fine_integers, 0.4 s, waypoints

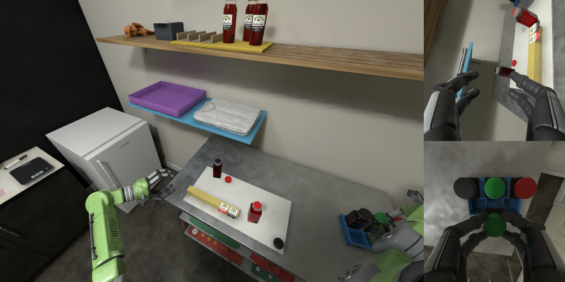R 337 -732 181, 0 -2 -100, -31 -95 2, 20, tips 18 -17 146, 18 18 146, -18 19 145, -18 -19 145. L 534 169 241, 46 -86 -22, -34 6 -94, 54, tips 19 35 147, 18 -35 147, -18 -35 147, -18 35 146. Base. Camera 118 -5 826, 76 -2 -65, -3 -100 0
33690,-73209,18107,30848,-4949,86,1965,1822,-1748,14630,1842,1817,14552,-1842,1928,14539,-1842,-1877,14518,53393,16858,24138,-8790,21778,-18712,5376,1858,3462,14704,1842,-3515,14687,-1842,-3520,14685,-1842,3502,14643,0,0,0

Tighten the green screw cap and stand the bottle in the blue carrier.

33509,-73409,15212,30969,-4772,165,498,1623,544,13535,2642,-984,13249,-1042,-1173,13037,-1042,922,13121,53367,16847,24154,-8788,21773,-18718,1809,1858,1750,14706,1842,-1775,14691,-1842,-1780,14689,-1842,1665,14648,6,4,3
